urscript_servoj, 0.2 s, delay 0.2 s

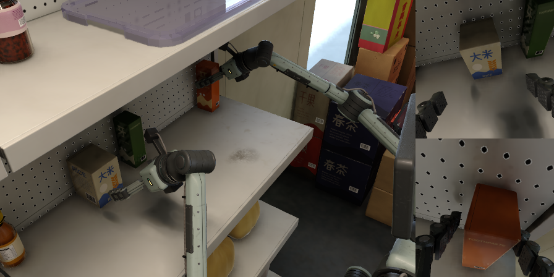R joints 100 32 -65 68 -122 72 29, 828 -213 113, 83 5 -56, 7 -100 0, 75. L joints 85 45 -36 99 -126 99 32, 672 293 123, 80 0 -60, 0 -100 0, 116. Torso joints 238. Camera 101 743 766, 49 -64 -60, -80 -59 -2
servoj([1.7448, 0.5578, -1.1430, 1.1797, -2.1239, 1.2540, 0.5099]) # right
rq_move(89) # right
servoj([1.4768, 0.7925, -0.6271, 1.7266, -2.2011, 1.7336, 0.5523]) # left
rq_move(1) # left
set_torso([0.238])

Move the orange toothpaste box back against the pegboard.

rq_move(207) # right
